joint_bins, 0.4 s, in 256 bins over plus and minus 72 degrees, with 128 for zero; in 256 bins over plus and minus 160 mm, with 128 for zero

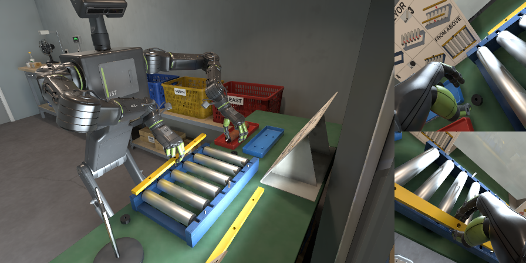R joints 86 17 -112 125 38 -87 117, 367 -3 99, -2 4 -100, 100 2 -2, 17, tips 14 30 125, 24 61 125, 7 62 125, -10 43 56, -22 41 51. L joints 77 63 -99 117 38 -58 72, 478 262 98, 1 1 -100, -100 -2 -1, 43, tips 15 -18 124, 24 -76 125, 7 -77 126, -10 -40 66, -21 -39 60. Torso joints 456. Base. Camera 916 -529 562, -57 70 -43, 79 61 -6

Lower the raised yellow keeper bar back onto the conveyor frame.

127 128 127 127 127 128 128 5 129 128 128 128 128 128 128 128 128 128 128 128 128 128 128 128 128 128 128 128 128 128 115 128 128 128 128 128 128 128 128 128 128 128 128 128 128 128 128 128 128 128
